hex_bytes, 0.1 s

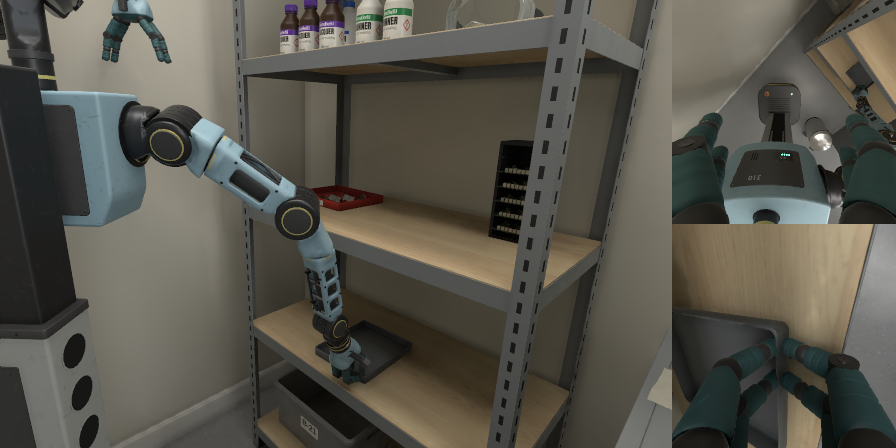R 62 692 934, 30 89 34, -61 45 -65, 0, tips 19 -7 132, 19 5 129, -19 3 127, -19 -8 132. L -488 -119 1041, 0 100 0, 100 0 -2, 112, tips 19 66 131, 19 -66 131, -19 -66 131, -19 66 131. Camera 1235, 1 27 96, 100 -2 0

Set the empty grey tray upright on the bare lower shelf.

800800800800800800FFF8007598608008C788D8008AD8738007198AD800800800800800800000800800800800800800800800800800800800
